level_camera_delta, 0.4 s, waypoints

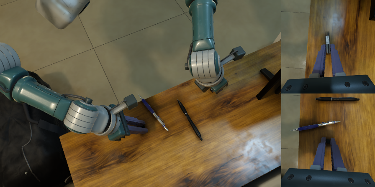R -24 656 221, 52 84 18, 32 0 -95, 13. L 201 651 344, 36 90 24, 56 0 -83, 12. Camera 671, -4 89 45, 100 4 0

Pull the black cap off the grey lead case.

R499502500500500501513 L500506500500500501514
